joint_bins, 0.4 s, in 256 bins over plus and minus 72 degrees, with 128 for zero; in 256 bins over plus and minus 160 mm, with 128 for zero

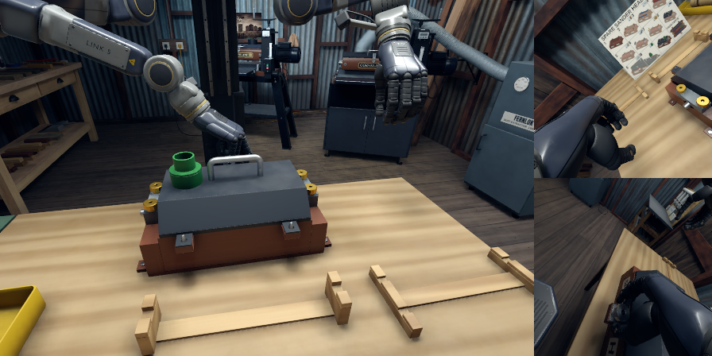R joints 34 86 -119 114 69 -29 5, 331 -5 104, 1 -1 -100, 14 99 -1, 32, tips 13 24 125, 24 70 125, 7 71 126, -10 42 57, -22 42 51. L joints 89 101 -98 119 79 -44 30, 427 315 235, 1 0 -100, -99 14 -1, 34, tips 15 -23 124, 21 -71 125, 4 -71 125, -12 -72 121, -28 -74 110. Torso joints 675. Base. Camera 936 -27 397, -86 16 -48, 19 98 0

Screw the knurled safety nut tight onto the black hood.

125 124 137 112 187 110 39 86 129 128 128 128 129 128 127 127 127 128 128 132 128 126 133 128 127 128 128 128 127 128 88 128 128 128 128 128 128 128 128 128 128 128 128 128 128 128 128 128 128 128
